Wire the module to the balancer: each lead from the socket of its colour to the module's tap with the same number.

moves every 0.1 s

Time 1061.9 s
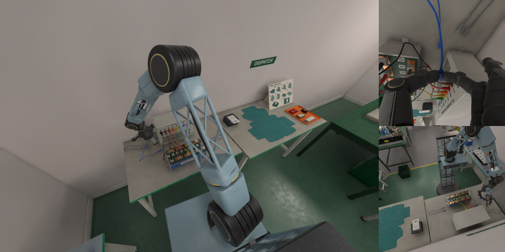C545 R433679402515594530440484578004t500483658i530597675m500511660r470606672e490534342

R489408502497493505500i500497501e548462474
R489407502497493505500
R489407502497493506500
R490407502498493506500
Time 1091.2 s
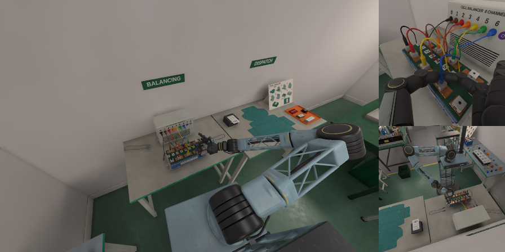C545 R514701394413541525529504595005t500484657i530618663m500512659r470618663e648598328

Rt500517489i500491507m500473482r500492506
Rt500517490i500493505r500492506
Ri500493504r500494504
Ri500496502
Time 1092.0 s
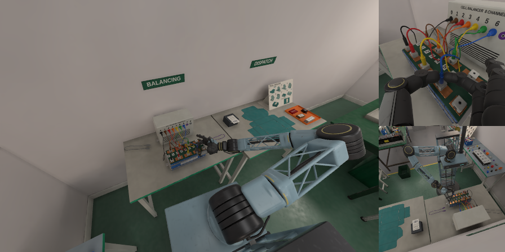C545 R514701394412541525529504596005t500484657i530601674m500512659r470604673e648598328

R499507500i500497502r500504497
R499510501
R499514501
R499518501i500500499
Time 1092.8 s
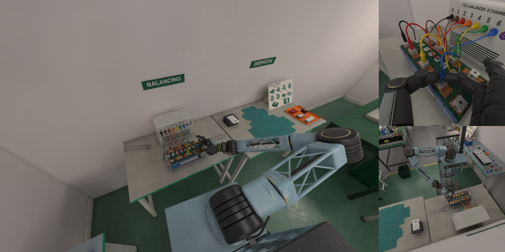C545 R513704394413542527529499596005t500485655i530597675m500513658r470606671e649603327

hold
hold
R499511502t500508496m500485492r500501500
R499509502t500499500i500501500m500499500
R498507502
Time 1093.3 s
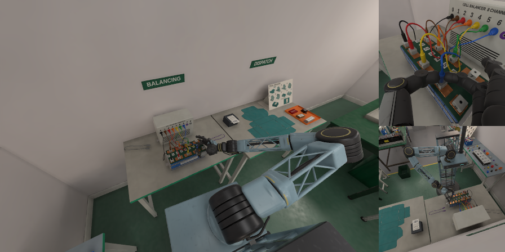C545 R513703394413542526529500596006t500484655i530595676m500513658r470607671e649602327

R499504502m500499500r500502499
R499501502t500499500m500499500r500504497
R499499501i500502499m500501500r500504498
R503497499495500500500t500496500m500504500e491476508
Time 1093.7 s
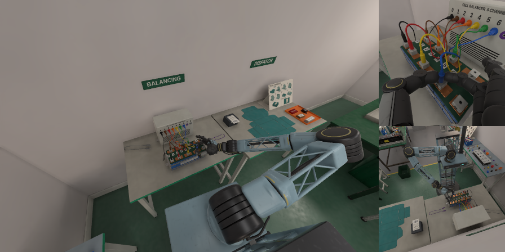C545 R514703394413542526529501596009t500482656i530596675m500515659r470608670e649602327

R508494497495500497500r500504498e487463506
R512489495495500492500r500498501e482449503
R513485493496500489500t500499501i500511494m500502501r500504497e477440500
R511483492497499487500t500499502i500519489r500509493e471434500
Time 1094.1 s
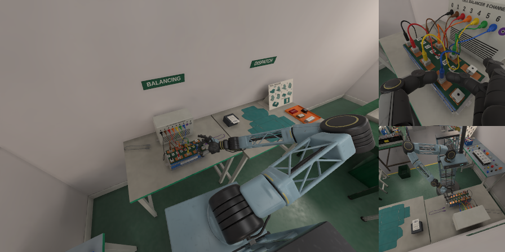C545 R518699392418551524530503595016t500479656i530600674m500518659r470610669e643584328

R508485493497498486500i500520488r500512491e466437502
R505484494497498486500i500514490m500501501r500510492e461438503
R505484494497499486500i500509493e456439503
R503485494497498486500i500506495r500503497e451440502
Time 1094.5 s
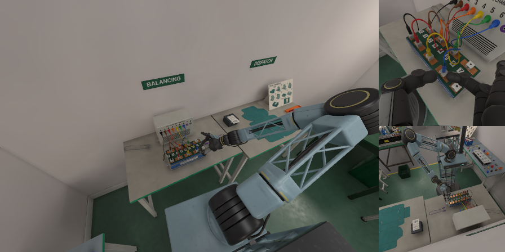C545 R521693389429567520529502596018t500478657i530620661m500519660r470623659e628559328

R503485494497498487500m500501500r500502498e448443500
R503484494497498487500e445446498
R502483493497498487500i500501499r500504496e442449496
R501483493498497487500e440452493
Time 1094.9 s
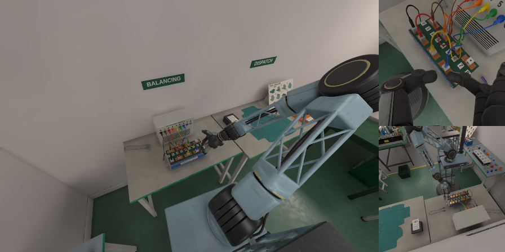C545 R523688386442580516527500596018t500478657i530624657m500520660r470622660e607537327

R501483494498497487500e438457491
R502483494497497487500e438461488
R503482495496498487500e436464487
R505481497496499485500e433467485
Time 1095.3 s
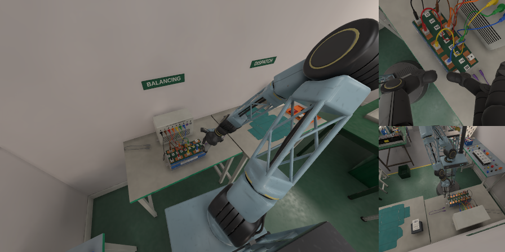C545 R524681384456589511523500597019t500478657i530623658m500520660r470622659e583521322

R508484504495503486500e440475489
R512492513493509490500e458489501
R516503524490517495500e478502517
R518511532489525499500e493511529
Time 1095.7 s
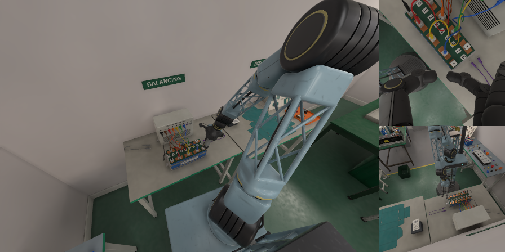C545 R529677388470595506535505594019t500478657i530623658m500520660r470622659e566515322

R516515533488531502500
R513516531488534503500
R511516528487535502500
R509515526486536502500
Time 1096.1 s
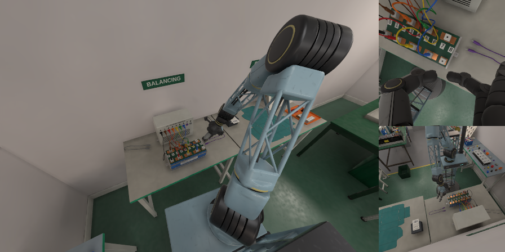C545 R534683400469595503572521566019t500478657i530623658m500520660r470622659e565522335

R507514524486536502500
R506515524486535502500
R505515523486534501500
R503516523485535501500
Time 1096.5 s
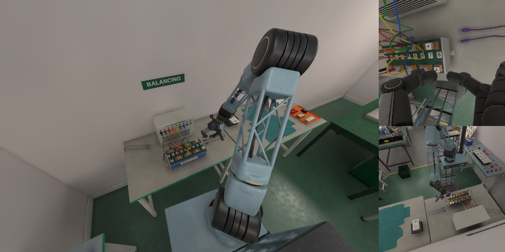C545 R537689410467594499593533518019t500478657i530623658m500520660r470622659e562528346

R503517522485535500500e489518528
R503518523485534500500e489520528
R503519523484534499500e487522528
R502520523484534499500e484524529
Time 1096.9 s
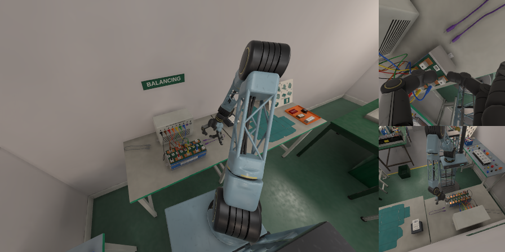C545 R538696419465594494589531466019t500478657i530623658m500520660r470622659e557536358

R502521524484534498500e483526530
R502523525483534498500
R502525525483534498500
R501528526483533497500
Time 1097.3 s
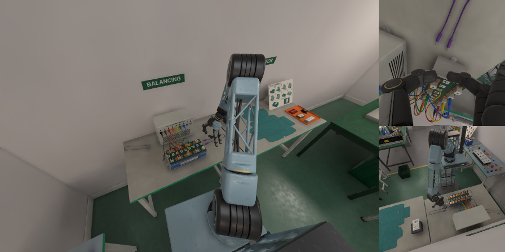C545 R539705429463592488562515423019t500478657i530623658m500520660r470622659e550548370

R501530525484531497500
R501532523486526497500
R501530518489520497500
R501524511494513498500
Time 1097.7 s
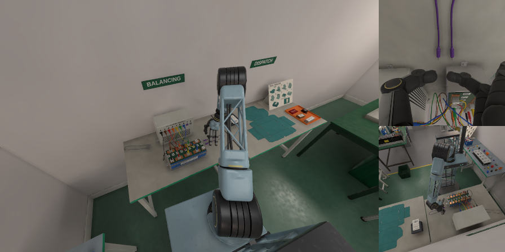C545 R540717438462591483530494405019t500478657i530623658m500520660r470622659e544564382

R499515505497507499500
R501507501
hold
hold
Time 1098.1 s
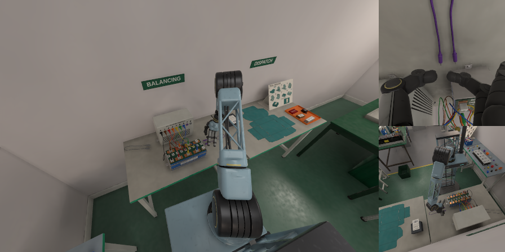C545 R540721440462591483524491403019t500478657i530623658m500520660r470622659e544568384

hold
R499508499500499500500
R498517498500498500500
R497526497500497500500
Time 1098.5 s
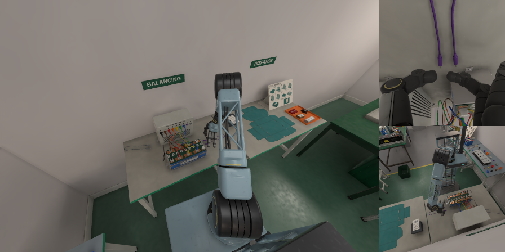C545 R539725439462591482525491404019t500478657i530623658m500520660r470622659e544570385

R497529497500497500500
R498526497
R499520499
R500512500
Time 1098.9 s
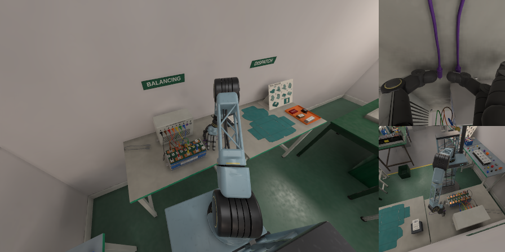C545 R538735438462591481527491404019t500478657i530623658m500520660r470622659e544577389

R500507500
R500504500
Rm500501501
hold
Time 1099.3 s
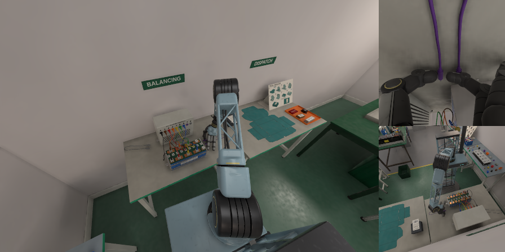C545 R538736439463591481527491404017t500478657i530623658m500519659r470622659e544578390

Rm500502502
hold
R501503498501499501500t500502500m500501502r500503497
Rt500505501m500497502
hold
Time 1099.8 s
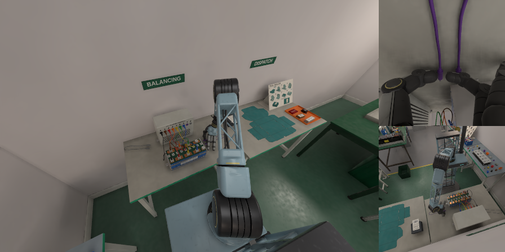C545 R538736439463591481528491404014t500480658i530623658m500517659r470621660e544578390

Rt500504500m500497501r500503497
Rt500499500m500497501
R500503499m500497501
Rm500497502
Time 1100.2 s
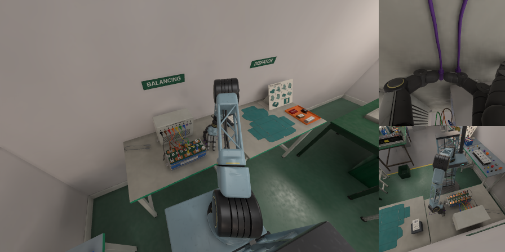C545 R538736439463591481528491404008t500482658i530623658m500513659r470621661e544578390

Rm500497501
Rm500497501
Rt500501500m500501501
Rt500508496i500499500m500491495r500502498
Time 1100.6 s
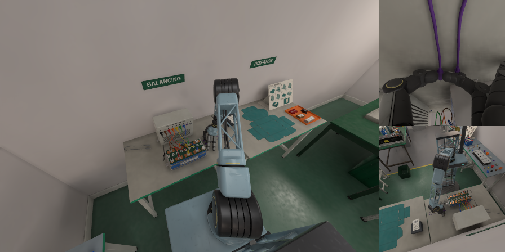C545 R538736439463591481528491404007t500481658i530623658m500510659r470621661e544578390

R500503500t500515491i500496503m500481487r500499501
Rt500519488i500493506m500474481r500495504
Ri500493505r500493505
Rt500519488i500493505m500473481r500492506
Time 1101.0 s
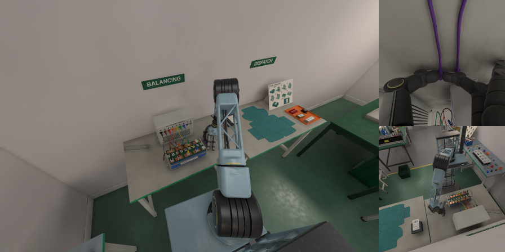C545 R539736439463591480528491404005t500483658i530618663m500510659r470615665e544578390

Ri500492506r500492505
Rr500492505
Rt500519487i500492506m500472481
R500501500i500492506r500493504
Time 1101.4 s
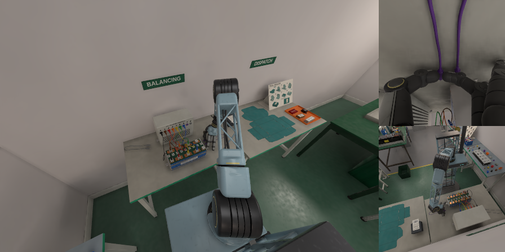C545 R539736439463591480528491404004t500483659i530616664m500510659r470606671e544578390

R500497500
R500490500502499501500r500495503
R501480501504496503500i500493505r500496502
R504469501506491504500t500518488m500474482
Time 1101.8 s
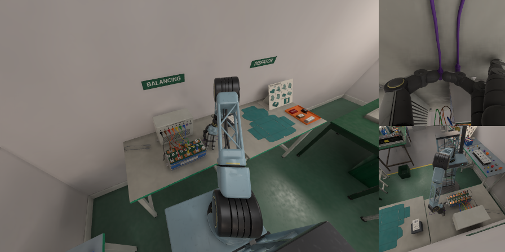C545 R539732438462591481530493405004t500483659i530610669m500510660r470600674e545575388

R508460501509486506500t500515490i500496502m500479486r500496502
R510452502511480508500t500513491i500498501m500481488r500496501
R514447503514475510500t500515490m500479486r500497501e533467476
R515443504516472511500t500517488i500497502m500476483e536468474
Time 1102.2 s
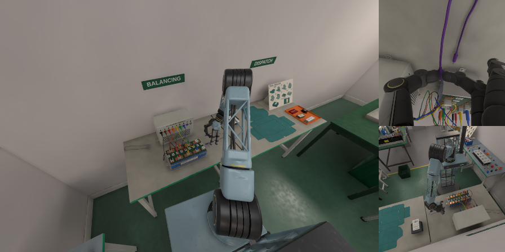C545 R542714439458589485553511416004t500483659i530606671m500510660r470595676e553562380

R516442503517471512500t500519487m500474481r500499500
R515442503517470512500i500497501m500472480
R516443504518470512500i500500499
R516443504519471511500i500500499
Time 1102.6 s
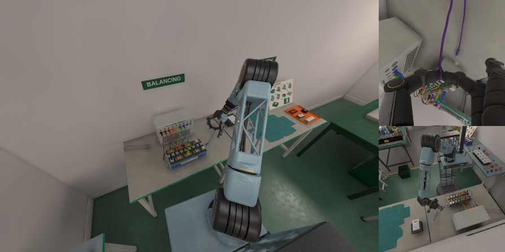C545 R549690441450585487578538450004t500483659i530602673m500510660r470594676e566551369

R516442503520471511500i500496502
R515442503520471511500i500493503
R516443504521471511500
R517444505521472511500i500495502
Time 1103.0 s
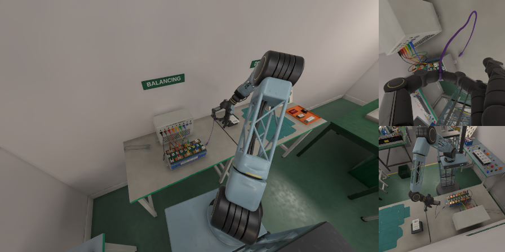C545 R555667442442581489582558498004t500483659i530597675m500510660r470594676e576543358

R517445507522472511500
R519448511522473510500
R522453516523473510500
R525459522523474509500
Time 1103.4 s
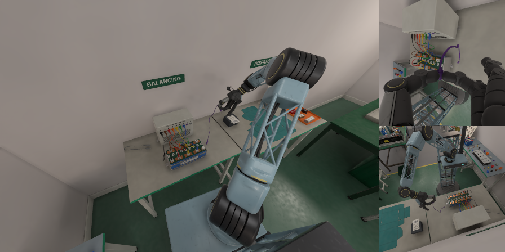C545 R562645446436576491565560546004t500483659i530595676m500510660r470594676e584541352

R527466528524474509500
R524476529525475509500e530528510
R517491525526475509500
R507506517526476509500
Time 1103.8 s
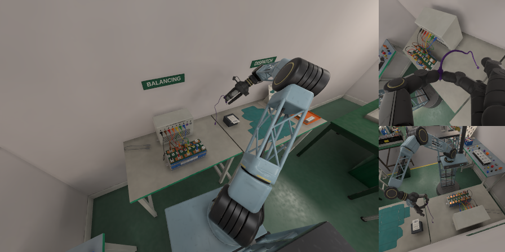C545 R572635456430571492535543583004t500483659i530595676m500510660r470594676e594550355

R495521509527477508500
R484534501528477508500
R477544493528477507500
R472550488528478507500
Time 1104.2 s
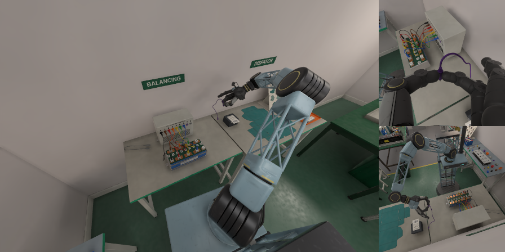C545 R567646458425566494501510600004t500483659i530595676m500510660r470594676e603558356

R470551486529479506500
R467547485530479506500
R465543483530480506500
R461539481530480506500
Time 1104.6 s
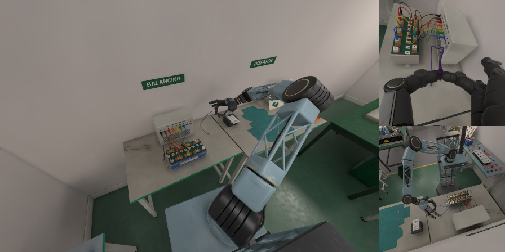C545 R554666452420560497473469591004t500483659i530595676m500510660r470594676e612566354

R458534479530481505500e527524492
R455530477531482504500
R453528476532483505500
R452526475532483505500
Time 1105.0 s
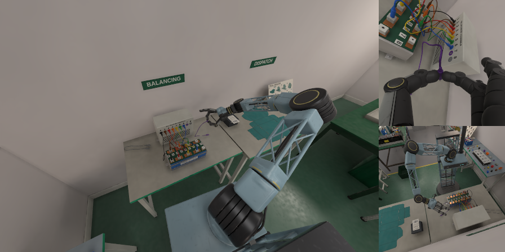C545 R536679443417555500456433559004t500483659i530595676m500510660r470594676e623577352

R452526474532483504500
R453525476532484504500
R454525478531485504500
R459522484527487503500
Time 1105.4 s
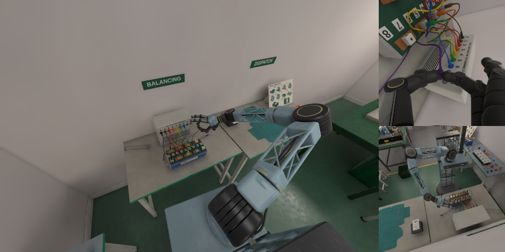C545 R517689434413549504452413513004t500483659i530595676m500510660r470594676e632594350

R464518491522490503500
R472513498516493502500
R480509503510495501500
R488504507505497500500
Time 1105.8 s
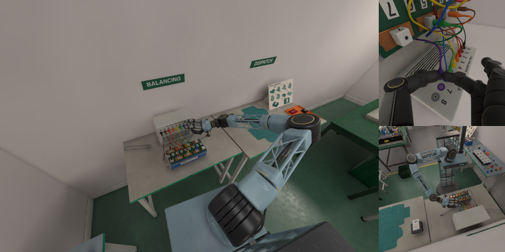C545 R505694432411545505455412486004t500483659i530595676m500510660r470594676e633608353

R492501508
R497500506t500517488i500498501m500476483r500499501
R499500503t500513491i500494502m500481487r500495502
Rt500510493m500486491
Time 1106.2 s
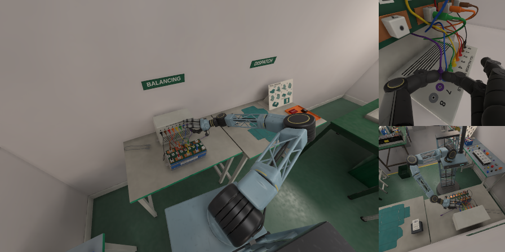C545 R503695435411545504455412484004t500483659i530593677m500510660r470593677e632609356

Rt500510494i500498501m500487492r500498501
Ri500502500r500502499
R500500501
R498500505501500501500i500503499r500503499
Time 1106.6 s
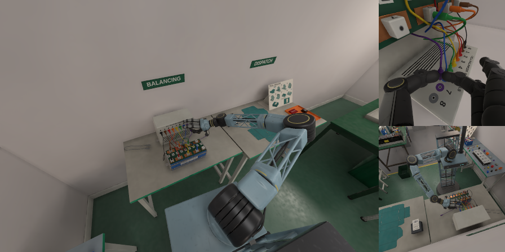C545 R503695435411545505455412484004t500483659i530592678m500510660r470592677e632609356

R496501510
R493501515502499501500
R492501519502498501500
R492501517
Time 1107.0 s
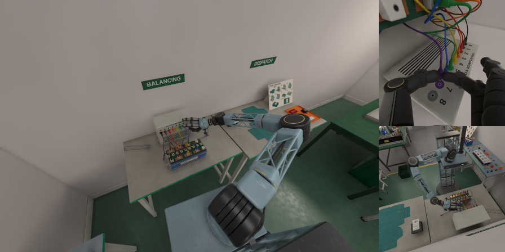C545 R501695440410544504456412482004t500483659i530594677m500510660r470594677e629612359

R494500514
R496499509501500500500
R497499507
hold
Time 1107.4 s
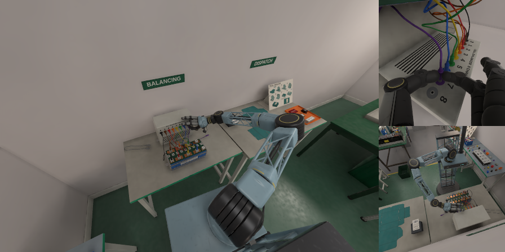C545 R499695445410543504457412480004t500483659i530594677m500510660r470594677e627614362

hold
Rt500511493m500484489r500501500
Rt500513492m500481487
Rt500515491m500478485
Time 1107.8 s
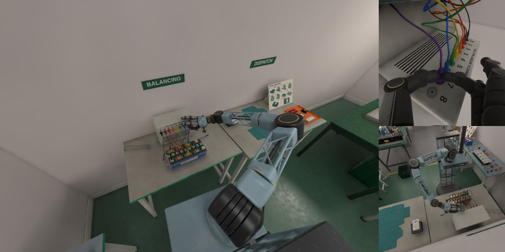C545 R499695445410543504457412481004t500483659i530594677m500510660r470595677e626614363

R499500502t500518488m500475481
R498500504t500519487m500472479
R496500506
R495500507
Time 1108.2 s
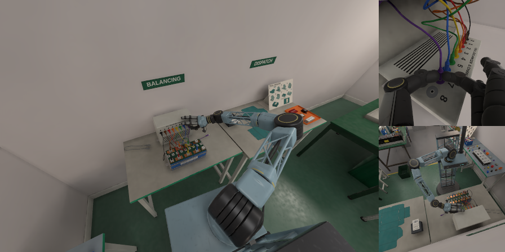C545 R498695446410543504457412480004t500483659i530594677m500510660r470595677e626614363

R495500508
R495500508
R496500506
R496500504
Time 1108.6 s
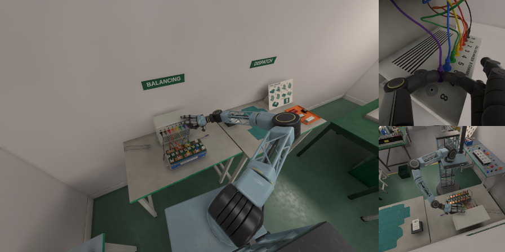C545 R497695448410543504457412481004t500483659i530594677m500510660r470595677e624614365

hold
hold
hold
hold
